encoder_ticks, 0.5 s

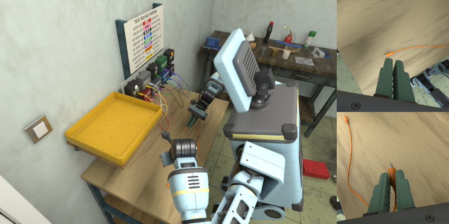R joints 123 50 -113 133 63 -31 27, 409 -60 135, 26 67 -70, 94 -35 1, 10. L joints 118 88 -64 140 -74 83 -164, 352 299 276, 34 -28 -90, -64 -77 0, 4. Torso joints 427. Base. Camera 143 738 981, 34 -67 -66, -89 -46 1
3450,2614,765,3567,2760,1692,2359,10,3390,3044,1314,3642,1204,2989,180,4,427,0,0,2048

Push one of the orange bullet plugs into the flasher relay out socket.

3547,2933,727,3637,2901,1637,2205,0,3389,3043,1314,3643,1203,2989,180,7,428,0,0,2048
